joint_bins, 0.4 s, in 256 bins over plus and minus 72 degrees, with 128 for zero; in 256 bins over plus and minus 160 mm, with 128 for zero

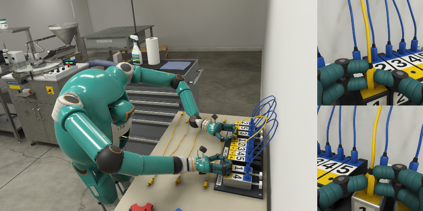R joints 77 46 -93 86 137 47 35, 679 -84 68, 92 38 -4, 38 -92 12, 5, tips 0 -11 129, 12 11 131, -12 12 131. L joints 70 50 -85 89 134 43 32, 675 121 68, 93 -36 -4, -36 -93 -11, 5, tips 0 12 130, 12 -10 132, -12 -10 131. Torso joints 468. Base. Camera 763 -923 737, -38 82 -43, 92 37 -10

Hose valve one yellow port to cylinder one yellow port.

128 128 128 129 128 128 128 51 128 108 138 128 145 134 128 145 135 128 128 128 128 128 128 128 52 128 148 138 128 110 135 128 109 135 128 128 128 128
